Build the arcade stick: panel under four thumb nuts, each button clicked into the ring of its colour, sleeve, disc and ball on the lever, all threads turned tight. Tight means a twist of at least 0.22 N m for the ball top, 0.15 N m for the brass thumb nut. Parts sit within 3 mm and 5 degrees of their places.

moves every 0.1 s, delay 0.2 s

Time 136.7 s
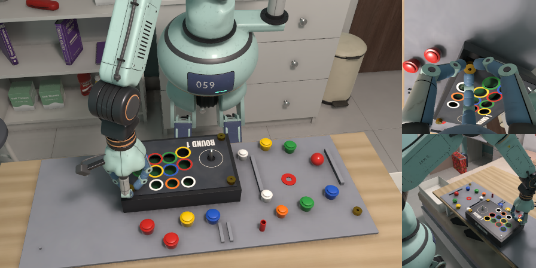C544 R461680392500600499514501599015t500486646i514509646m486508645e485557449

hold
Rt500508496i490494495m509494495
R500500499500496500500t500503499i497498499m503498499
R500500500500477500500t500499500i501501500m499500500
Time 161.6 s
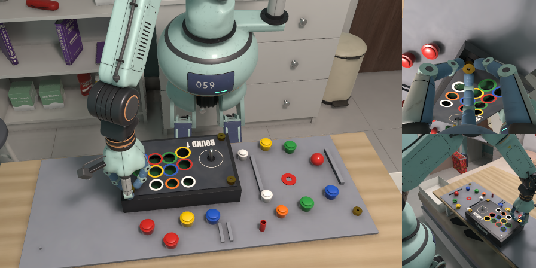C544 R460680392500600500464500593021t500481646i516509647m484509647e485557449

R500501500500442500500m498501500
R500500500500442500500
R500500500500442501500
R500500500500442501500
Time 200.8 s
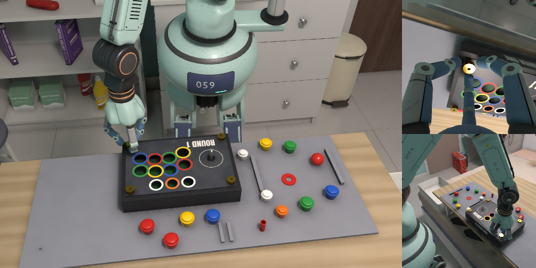C544 R456680428500600499600500508029t500478646i519511647m481511647e482543465

R500500500500467500500
hold
hold
hold
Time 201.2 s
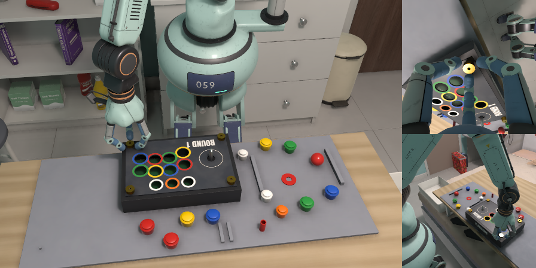C544 R456680428500600500577500564029t500478646i519511647m481511647e482543464

R500500500500500500500
Rt500505500i496497500m505497500
hold
Rt500505500i496497500
Rt500505500i495497500m505497500
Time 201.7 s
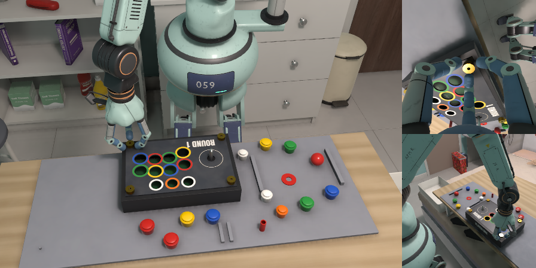C544 R456680428500600500577500564022t500481647i517510647m484510647e482543464

Rt500505500i495497500m501499500
Rt500499500i495497500
R500501500t500503498i496498497m505497497
Rt500508496i491495494m511493494
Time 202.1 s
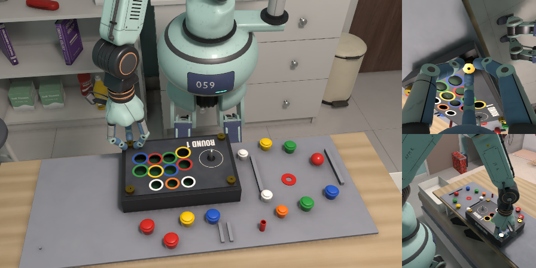C544 R456680428500600500577500564018t500483647i514508648m485509647e482543464

R500501499500504500500t500510495i490494493m513493493
R500500500500523500500m512493494
R500500500500544500500
R500500500500554500500t500508497i489494495
R500499500500556500500t500510496i487494494m512492494
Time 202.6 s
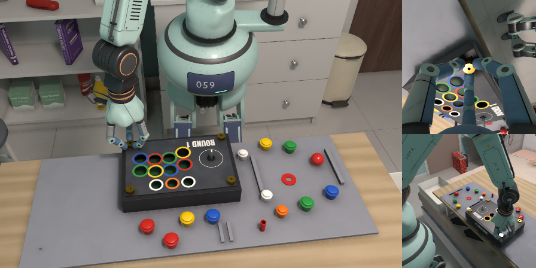C544 R456680428500600500589500545015t500484646i514507646m486508646e482543464

R500499500500556500500t500511495i486493492m513491492
R500500500500556500500t500512494i484492491m515491491
R500500500499556500500
R500500500499557500500m515491492
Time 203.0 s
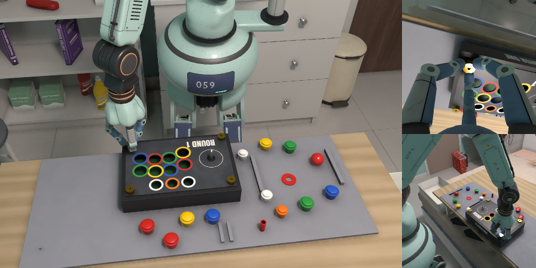C544 R456680428500600500593500464015t500484646i514507646m487508646e482543464

R500500500500556499500
R500499500500556499500
R500500500500556500500
R500500500500556500500
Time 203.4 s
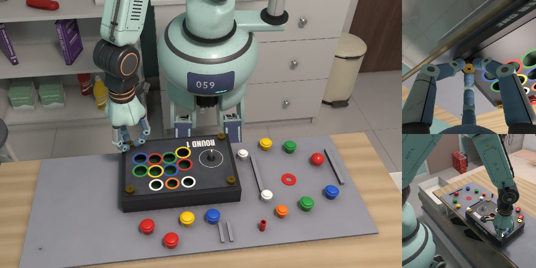C544 R456680428500600500536500407015t500485646i514507646m487507646e482543464

R500499500499556500500
R500500500499555500500
R500500500499556499500
R500499499500556499500
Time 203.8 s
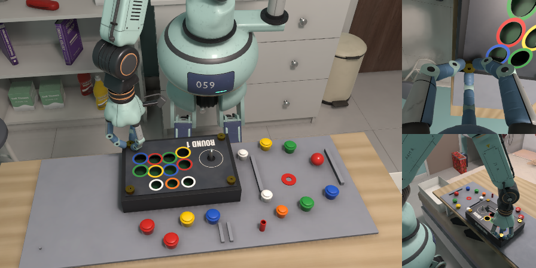C544 R456680428500600500455500411015t500485646i514507646m487507647e482543464

R500499499500557500500
R500500500500555500500
R500500500499555500500
R499499500499556500500
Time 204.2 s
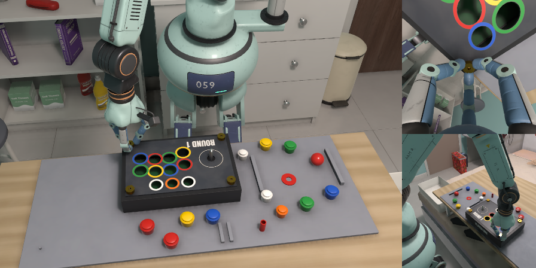C544 R456680428500600500404500474015t500485646i513507646m487507647e482543464

R499499500500556500500
R500500500500556499500
R500500500499556500500
R499499500500556500500
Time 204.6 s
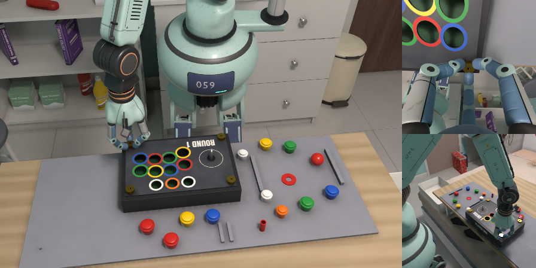C544 R456680428500600500411500545015t500484646i513507646m487507647e482543464

R499499500500555500500
R499500500500557500500
R500499500499556500500
R500499500499552500500
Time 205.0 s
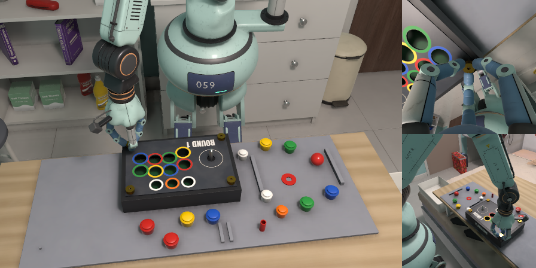C544 R456680428500600500483500599015t500484646i513507646m486507647e482543464

R499500500500532500500
R499499500500511500500
R499499500500502500500
hold
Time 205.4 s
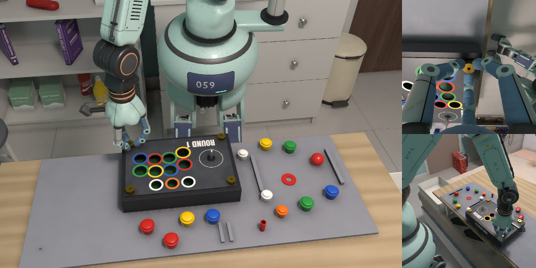C544 R456680428500600500541500591015t500485646i513507646m487507647e482543464

Rt500509496i488493494m512494494
Rt500503499i496498498m504498498
R500499500500496500500t500499500i501500500m499500500
R500500500500477500500t500497500i503502500m497501500
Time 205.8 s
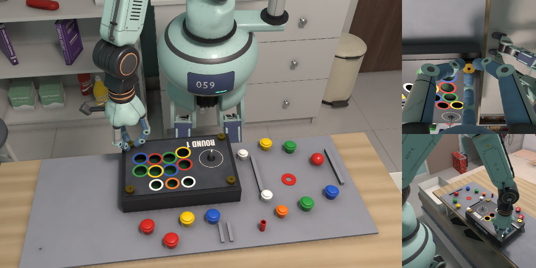C544 R456680428500600500543500590015t500484646i513508647m486508647e482543464

R500500500500456500500t500495500i504502500m496502500
R500500500500446501500t500494499i505503499m495504499
R500500500500443501500t500496500i504502500
R500500500501443500500m498502500
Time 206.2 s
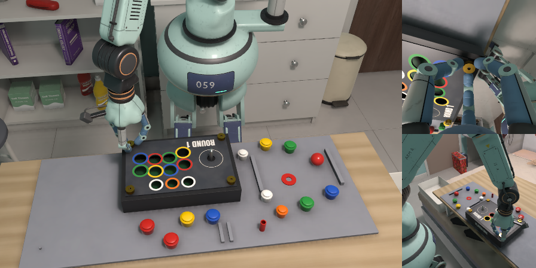C544 R456680428500600499491501600025t500479646i517510647m482510647e482543464

R500500500501444500500
R500500500500445500500
R500500501500444500500
R500500500500443500500
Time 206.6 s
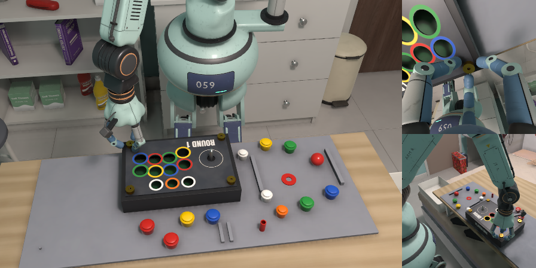C544 R456680428500600500420500560030t500477646i519511647m480512647e482543464

R500500500500444500500
R500500500500444500500
R500500500500444500500
R500500500500445501500
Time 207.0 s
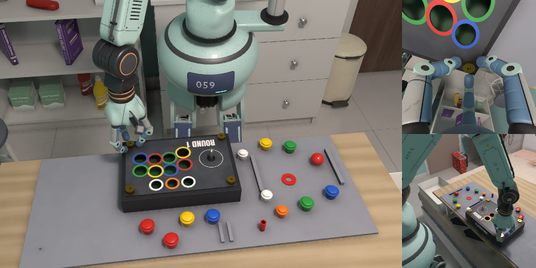C544 R456680428500600500402500480030t500477646i520511647m480512647e482543464

R500500500500445501500
R500500500500444500500
R500500500501443500500
R500500500501443501500
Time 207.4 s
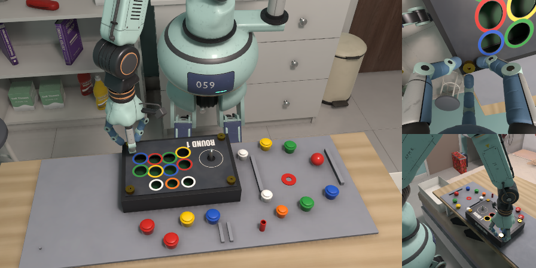C544 R456680428500600499448499414030t500477646i520511647m480512647e482543464

R500500500500443501500
R500500500500444500500
R500500500500445500500
R500500500500444500500
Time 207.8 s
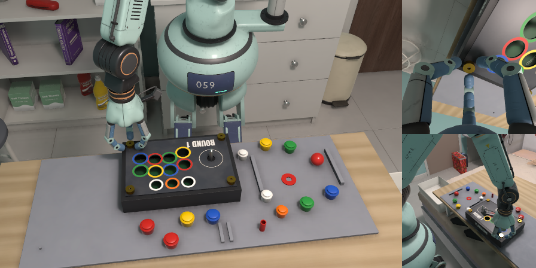C544 R456680428500600500530500404030t500477646i520511647m480512647e482543464

R500500500501443501500
R500500500501444501500
R500500500500444500500
R500500500500444500500
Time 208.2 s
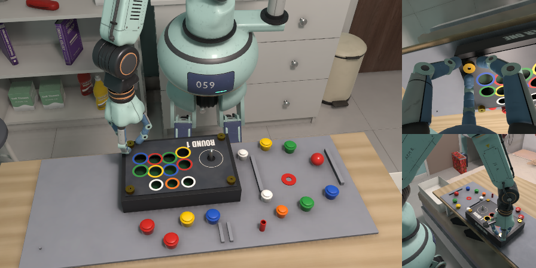C544 R456680428500600500591500458030t500477646i520511647m480512647e482543464

R500500500500448500500
R500500500500467500500
hold
hold
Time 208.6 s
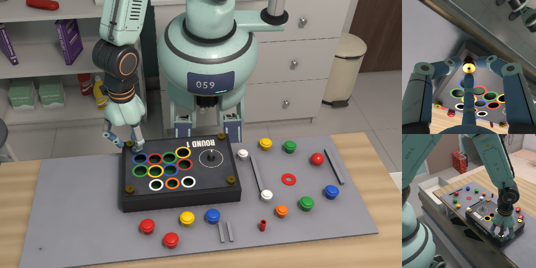C544 R456680428500600500597500526030t500477646i520511647m480512647e482543464

hold
hold
hold
R500501500
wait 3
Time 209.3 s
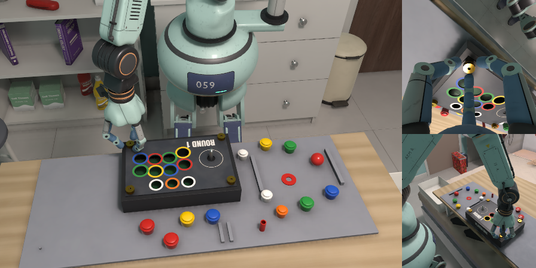C544 R456680428500600500596500527030t500477646i520511647m480512647e482543464

Rt500505500i496498500m505497500
hold
Rt500505500i495497500m505497500
Rt500505500i495497500m505497500
Rt500505500i495497500m505497500
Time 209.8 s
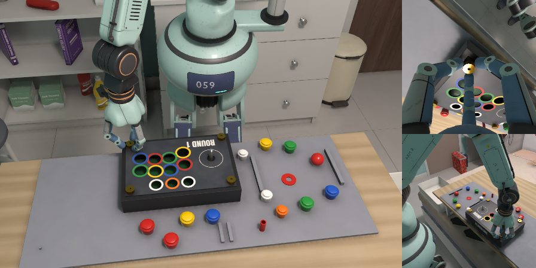C544 R456680428500600500596500527022t500482646i517510647m484509647e482543464

Rt500499500i495497500m501499499
Rt500504498i494497497m507496496
Rt500509495i489494493m512493493
hold
hold
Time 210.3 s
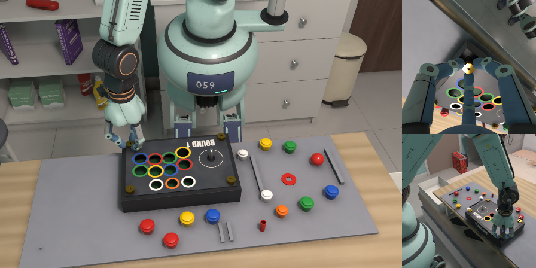C544 R456681428500600500596500527015t500484646i513508647m486508647e482543464

R500500500500512500500
R500500500500534500500
R500500500500549500500
R500500500500554500500i489494494
R500499500500554500500t500509496i487494493m513492493
